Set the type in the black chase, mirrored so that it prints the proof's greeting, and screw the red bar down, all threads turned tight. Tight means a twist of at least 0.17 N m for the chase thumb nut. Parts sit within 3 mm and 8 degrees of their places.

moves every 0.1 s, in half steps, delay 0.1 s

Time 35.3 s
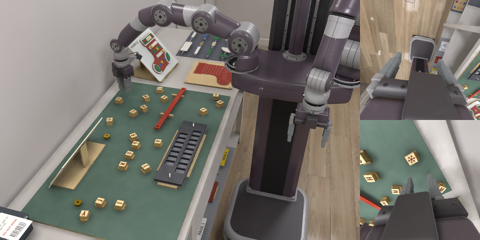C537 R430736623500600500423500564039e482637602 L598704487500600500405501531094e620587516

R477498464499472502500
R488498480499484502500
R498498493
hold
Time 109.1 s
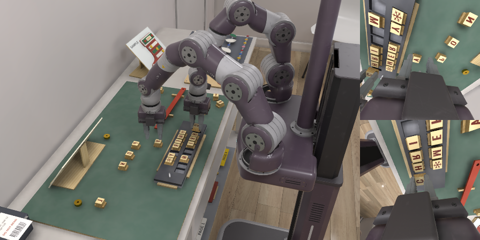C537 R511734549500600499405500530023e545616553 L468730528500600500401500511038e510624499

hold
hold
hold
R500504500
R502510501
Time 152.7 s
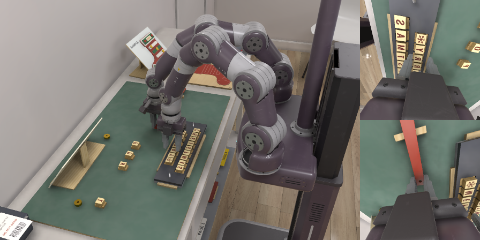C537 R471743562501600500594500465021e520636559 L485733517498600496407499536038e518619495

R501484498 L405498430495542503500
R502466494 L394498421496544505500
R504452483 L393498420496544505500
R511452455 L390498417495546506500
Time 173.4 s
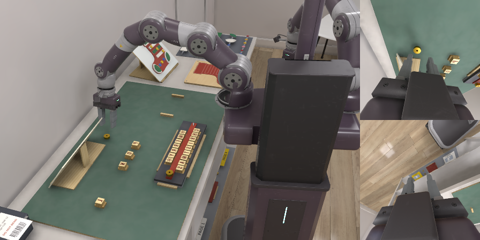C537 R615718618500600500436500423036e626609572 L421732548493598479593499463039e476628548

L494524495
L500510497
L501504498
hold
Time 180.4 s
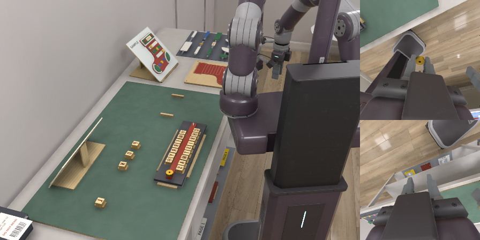C537 R599718616500600500453500412036e618609573 L564716589500600500577500564023e555599553

B487483577
B486484577
L501498498 B487484573
B488485568
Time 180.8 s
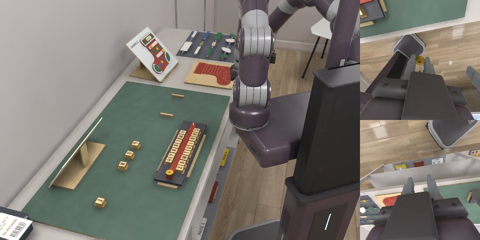C537 R582718610500600500474500403036e610609572 L554716575500600500560500580023e553599538

B489487562
B491489552
B492491542
B494493531
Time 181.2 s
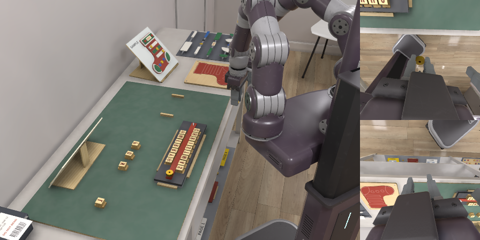C537 R569718601500600500494500400036e603609569 L548715561500600500543500590023e555599524

B497496519
B499499509
B502501509
B505502518
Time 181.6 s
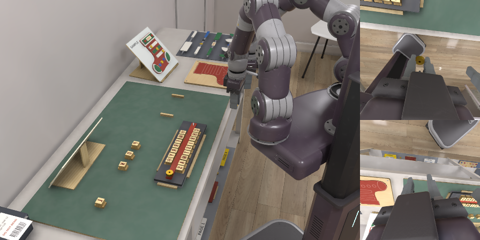C537 R565718598500600500499500400036e602609569 L547715558500600500538500593023e555599522

B509503531
B511505543
B514506554
B516507563
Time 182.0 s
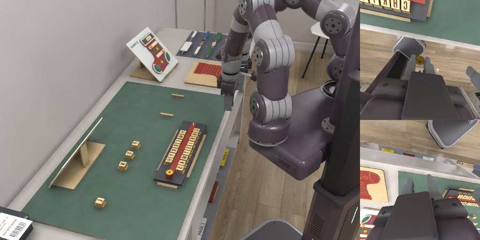C537 R554718596500600500508500400036e593609570 L539715554500600500530500595023e551599519

B518508570
B519508574
B520508576
B520509577
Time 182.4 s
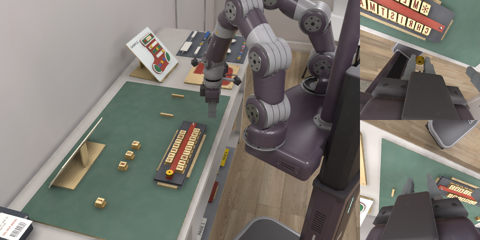C537 R528718587500600500528500404036e572609569 L522716542500600500510500600023e541599510

B519509575
B518508571
B517507566
B514506557
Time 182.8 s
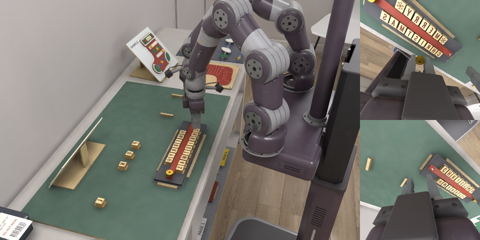C537 R503718570500600500549500413036e549609563 L506716526500600500487500599023e532599499

B512505548
B510504537
B507503525
B503501513
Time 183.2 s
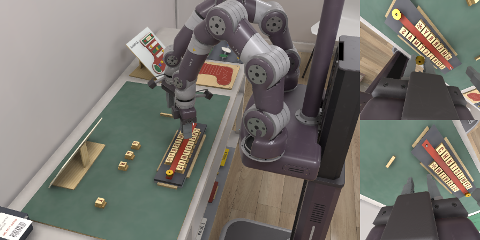C537 R487718555500600500562500422036e534609555 L498715512500600500472500596023e528599489

hold
hold
hold
hold
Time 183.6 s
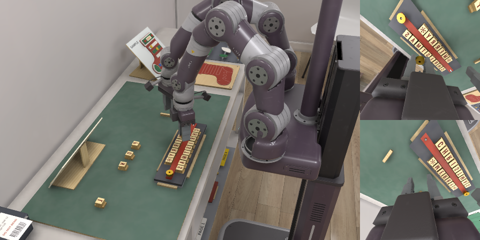C537 R487718554500600500563500423036e533609555 L498715511500600500470500596023e528599489

hold
hold
hold
hold
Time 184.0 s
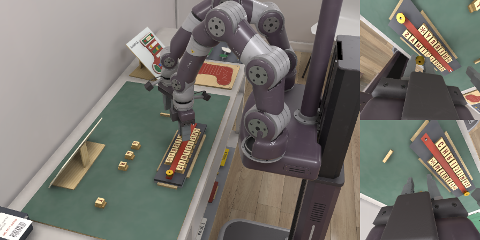C537 R486718554500600500563500423036e533609555 L497716511500600500470500596023e528599489

R503504500 L503504500
R501518498e497520500 L501518498e499520502
R500534500e500536500 L500534500e500536500
R502544501e500546500 L503544500e499546502
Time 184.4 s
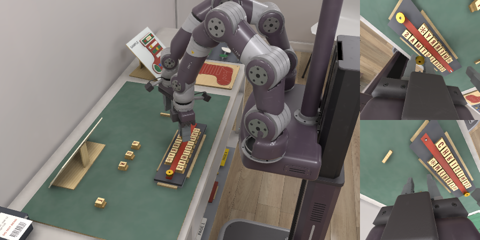C537 R486720554500600500563500423036e533611555 L498717511500600500470500596023e527601489

R503544500e497544500 L503544500e499544502
R503538500e500540500 L503538500e500540500
R501524498e504532501 L501524498e505530497
hold
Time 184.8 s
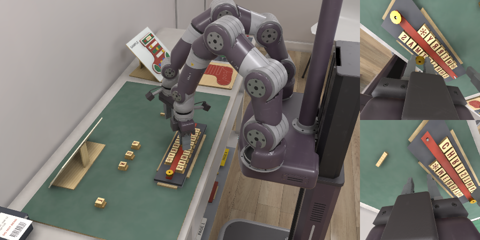C537 R486730554500600500563500423036e533620555 L498727511500600500470500596023e527611489

hold
L502498501
hold
R502500501
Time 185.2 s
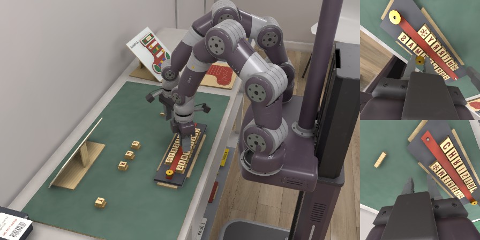C537 R486731554500600500563500423036e534622555 L498728511500600500470500596023e528612489

R502498501 L502498501
R499496504500502500500 L503498505501502498500
R493494515500504500500 L505498519501506496500
R484494533500510500500 L509500543502510494500
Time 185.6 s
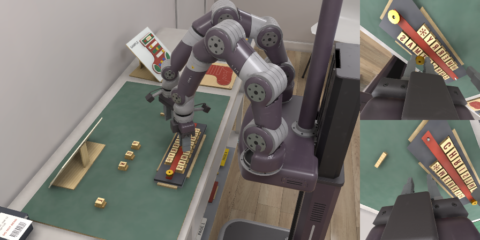C537 R486731554500600500563500422036e533622555 L498728511501600500471500596023e527612489

R474494556500514500500 L515500571503514490500
R464498577500518500500 L519498595503518487500
R454498589502520501500 L521498611504520485500
R451500594502520501500 L523498618505522484500
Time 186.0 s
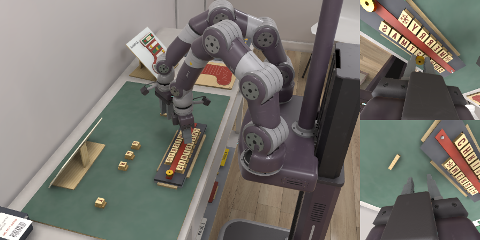C537 R480730566501600499555499416036e530625561 L500728525508600500481501598023e526615497

R451498594502520501500 L523498618505522484500
R457498586502518501500 L524502608504520485500
R464498571502516501500 L522508591503518487500
R476498550502514501500 L516518564503514490500
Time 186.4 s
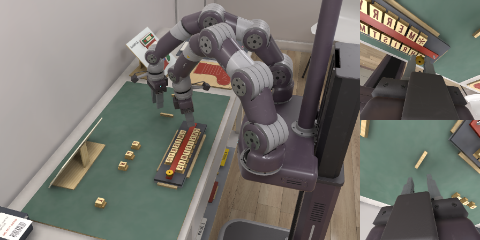C537 R470730585501600499542499409036e524632571 L504729550519598500496501600023e524624511

R485498529502510501500 L510522536503510493500
R493498512 L504522514
L503516502
L501506498
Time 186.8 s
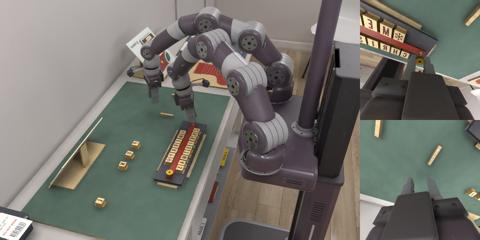C537 R466730593500600499535499406036e522636576 L506734560524597499504500600023e522632518

hold
hold
L501500498
hold
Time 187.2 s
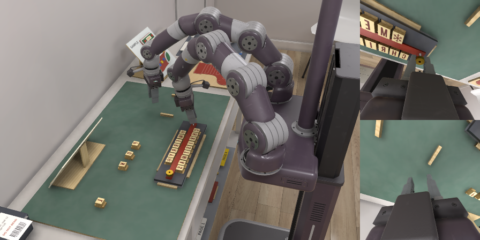C537 R466730593500600500536500407036e522636575 L506734560524597499504500600023e522632518

L501498498
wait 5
R501498496 L501498496
hold
hold
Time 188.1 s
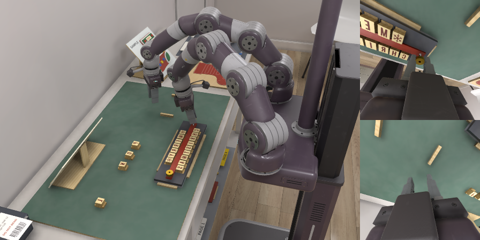C537 R466730593500600500536500407036e522636575 L506734560524597499504500600023e522632518

hold
L501500498
L501504498
L502510497
L502512497
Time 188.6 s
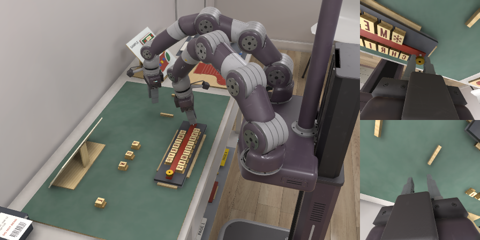C537 R466730593500600500536500407036e522636575 L506735560524597499504500600023e522632518

L501510498500500500500
L500506497
hold
hold
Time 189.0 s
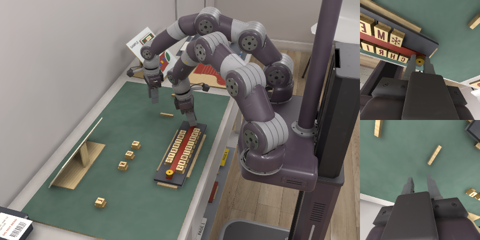C537 R466730593500600500536500407036e522636575 L506737560524597499504500600022e521634519

L500498497500500500510
L500498497500500500509
R501498498500500500496
R502496497500494500500 L502494497
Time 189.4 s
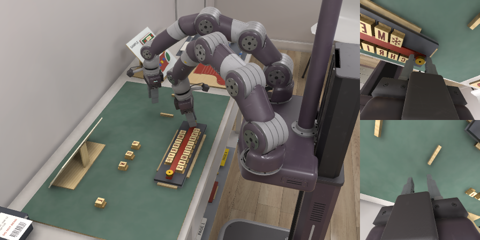C537 R466730593500600500536500407036e522636575 L506737559524597499504500600031e521634519

R502496497500486500500 L502486497500498500500
R505498494500466500500 L500476490499490502500
R510498490502444501500 L493470479500476503500
R517498485502424501500 L485476458499452504500
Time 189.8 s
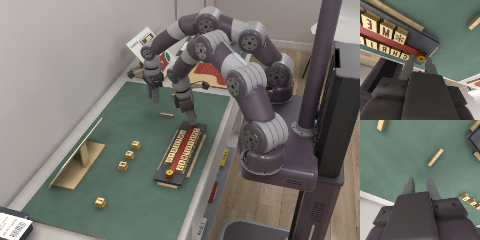C537 R467730592500600499552499415032e522635575 L506734558524597500498500600031e522632517

R523496480501414498500 L480488433498430506500
R529496477501412498500 L473496412495414509500
R535498472500410500500 L467498397493406509500
R541498468500410500500 L465498390492406507500
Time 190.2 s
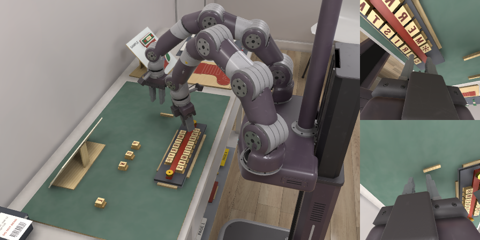C537 R472730588500600500593500462032e525632573 L501732543516598510447500585031e522623507

R546498465501408498500 L464500384492404507500
R546498465501410498500 L466500386489404507500
R546498465500412500500 L466500386486404504500
R547498466500412497500 L467500387486406502500
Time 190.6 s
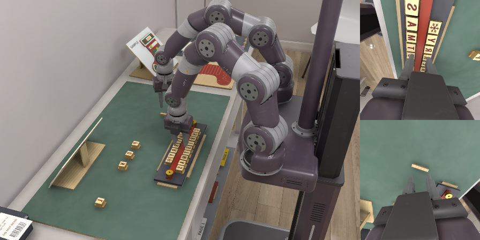C537 R481730581500600500596500529032e530626569 L493732519504599511404500528031e522616493

R549498465500410497500 L467500387487404500500
R547498463500410500500 L471500392488406498500
R547500463500410500500 L475498403490412497500
R547498466501410498500 L482498429490432497500
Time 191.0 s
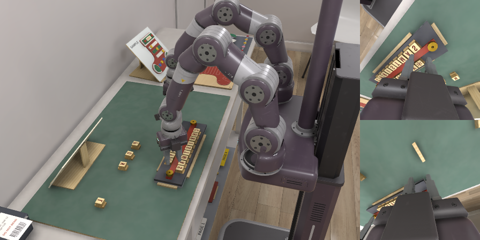C537 R492730572499600500550500587032e538620564 L486732493499600504412501452031e518613480

R547498466501408498500 L488500454491452498500
R546498468501410498500 L495500478496474499500
R543500468500410497500 L499498492497490500500
R538498472500408497500
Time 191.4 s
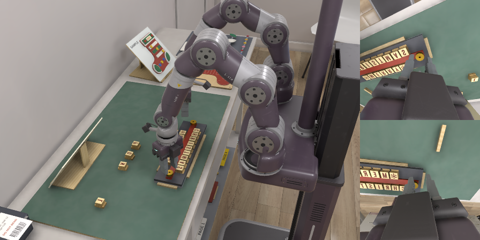C537 R501730566500600501492499600032e542617561 L484732487500600501426501433031e517614478

R532498477500410500500
R527500483500412500500
R518500487500418500500
R513504490501436498500
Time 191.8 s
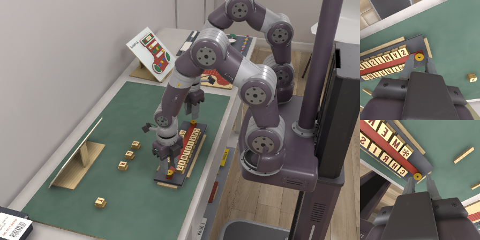C537 R507730561500600500427500568032e546615558 L484732487500600500426500433031e517614478

R509508495500456500500
R505510497500476500500
R503508500
hold
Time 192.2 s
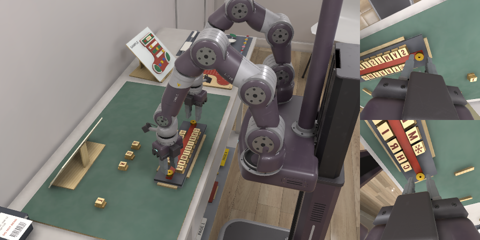C537 R508732560500600500414500551032e545615558 L484732487500600500426500433031e517614478

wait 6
R502500501 L502498501
hold
hold
hold
R503504502500514500500 L502504501500498500500
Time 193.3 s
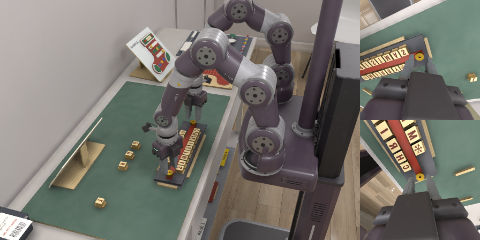C537 R508732561500600500414500551032e545616558 L484732487500600500426500433031e517614478

R503508502500526500500 L503508502
R502516501500522500500 L502518501500498500500
R502524501500512500500 L502524501
R502520501 L502520501
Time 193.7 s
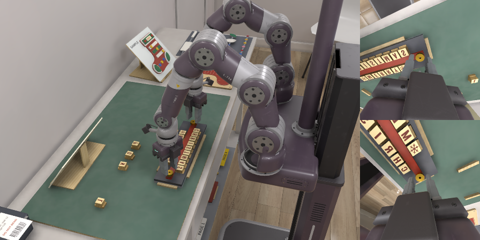C537 R508734561500600500422500562032e543617558 L484734487500600500426500432031e515615479

R503512500 L503512500
hold
hold
hold
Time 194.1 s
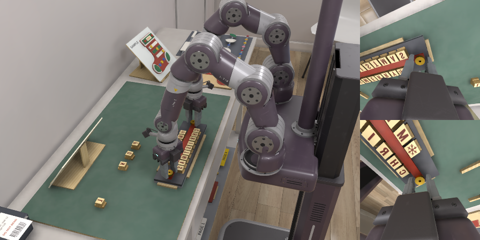C537 R508738561500600500423500564032e541619559 L484737488500600500427500432031e513617479

R503500500500500500489 L500498500500500500489
hold
hold
hold
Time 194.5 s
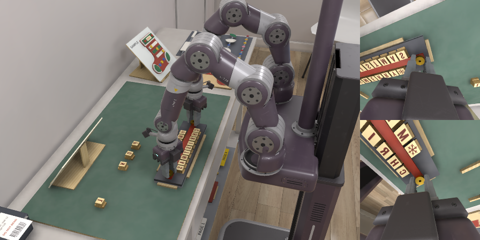C537 R508738561500600500423500564024e541619559 L484737488500600500427500432023e513617479

R500498500499522502496 L502498501500524500496
R500498500499564502500 L502498501500564500500
R500498500500594500500 L503498500502594501500
R500498500500604500500 L501498498502606501500
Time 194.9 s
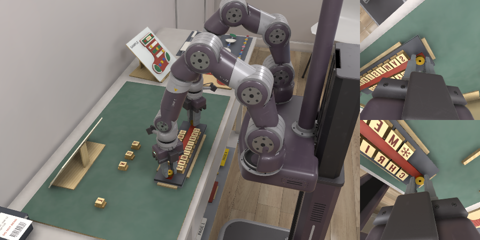C537 R508738561500600500446500584023e541619559 L484737488500600500409500458023e513617480

R500498500499602502500 L501498498500606500500
R502498501499604502500 L501498498499606502500
R502498501499604502500 L501498498500606503500
R500498503500604500500 L500498497502606501500
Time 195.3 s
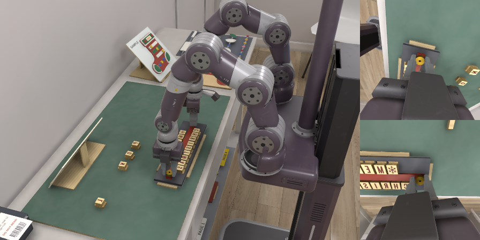C537 R508738561500600500520500598023e541619559 L484737488500600500406500535022e513617480

R500498503500604500500 L498498499499606502500
R502500504499604502500 L498500499499606502500
R502500504500604503500 L498500499500606503500
R502498504500604500500 L498500499500604503500
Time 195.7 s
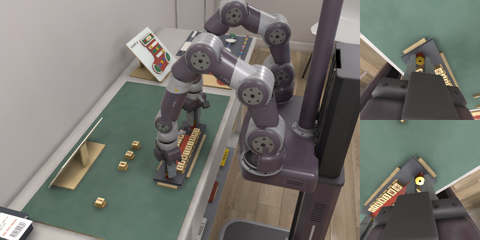C537 R508738560500600500583500556023e541619559 L484737488501600501459500591023e513617479

R502498504500604500500 L498500499500604503500
R503500505500602500500 L498500499500604503500
R503500505500604500500 L497500500500606503500
R505500504500604500500 L499500502499606502500
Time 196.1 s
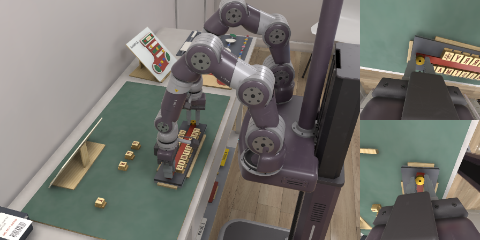C537 R508738560500600500599500483023e541619559 L484737487501600501536499593022e513617479

R505500504500604500500 L499500502500606503500
R505500504500604500500 L499500502500606503500
R505500504500604500500 L499500502500604503500
R505500504500604500500 L499500502500606503500
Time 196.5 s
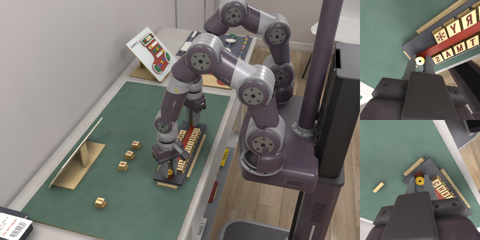C537 R508738561500600500558500419023e541619559 L484738487501600500592499540022e513618479

R506500502500580500500 L499500502500606503500
R506500502500540500500 L500500503502606501500
L502500501502604501500
L502500501500606503500
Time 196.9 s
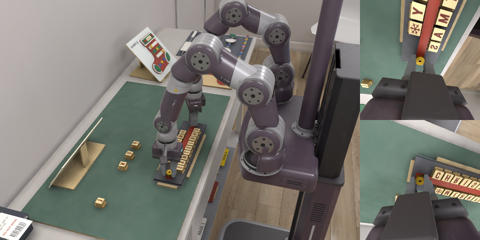C537 R508738561500600500516500401023e541619559 L484738487501600500593499463022e513618479

L502500501500606503500
L502500501502604501500
L502500501502606501500
L503500500502604501500
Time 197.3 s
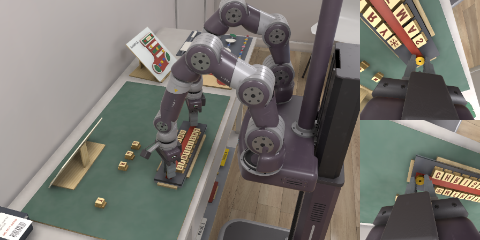C537 R508738561500600500515500401023e541619559 L484738487500600500539500408022e513618479

L503500500502582501500
L503500500500540500500
hold
hold
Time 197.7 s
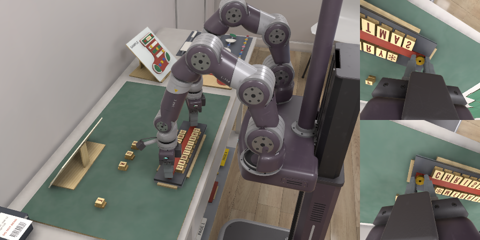C537 R508738561500600500515500401023e541619559 L484738488500600500492500400022e514618479

R503498500500500500500
hold
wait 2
R503498500500500500510 L503500500500500500510
R503498500500500500508 L503500500500500500508
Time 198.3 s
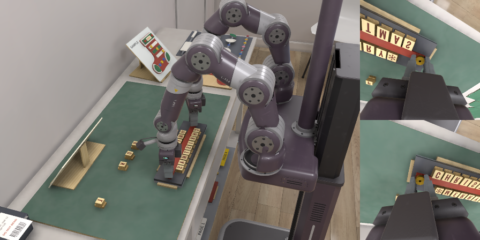C537 R508738561500600500515500401026e541619559 L484738488500600500493500400022e514618479

L503498500
hold
R500500500500496500500 L501498498500496500500
R502500501501464498500 L501500498500464500500
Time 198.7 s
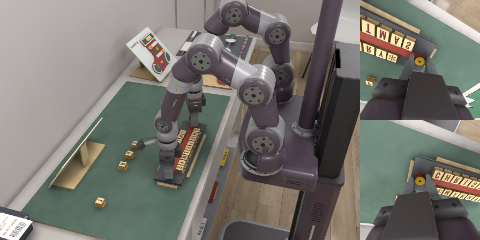C537 R508738561500600500515500401031e541619559 L484738488500600500493500400030e514618479

R504498501501422498500 L502498501500424500500
R504498501501400498500 L502498501500402500500
R504500501500396500500 L503498500500396500500
R503500500500396500500 L503498500500394500500
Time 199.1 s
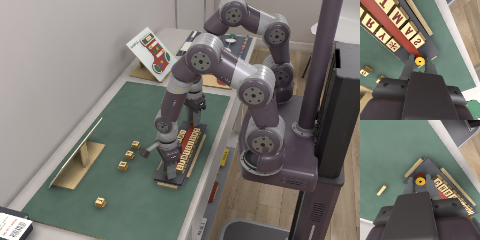C537 R508738561501600501567500425031e541619559 L484738488500600500547500412030e514618479

R503498500500394500500 L502498501498394499500
R503498500500394500500 L500498500498396499500
R502498501501394498500 L501500498500394500500
R500498500501396498500 L503500500500394500500
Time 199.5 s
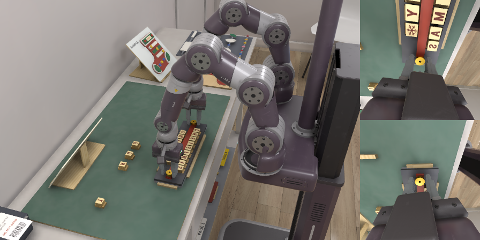C537 R508738561500600500600500494031e541619559 L484738488500600500596500471030e513618479

R501500498500394500500 L503498500500394500500
R503500500500394500500 L503498500500396500500
R503498500500398500500 L502498501500396500500
R502498501500396500500 L500498500498396499500
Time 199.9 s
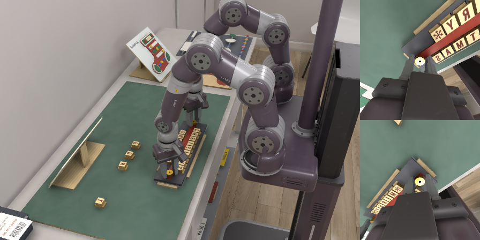C537 R508738561500600500574500567031e541619559 L484738488500600500588500548030e514618479

R502498501502396501500 L501498498501396498500
R501500498502396501500 L503500500501396498500
R501498498501396498500 L503500500500396500500
R502498501501394498500 L502498501500394500500
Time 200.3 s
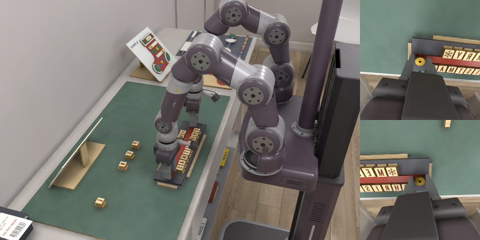C537 R508738561500600500506500600031e541619559 L484738487500600500528500596030e513618479

R502498501500396500500 L502498501500396500500
R503500500500396500500 L503498500498396499500
R501500498502394501500 L503498500500396500500
R500498500502394501500 L500498500500394500500
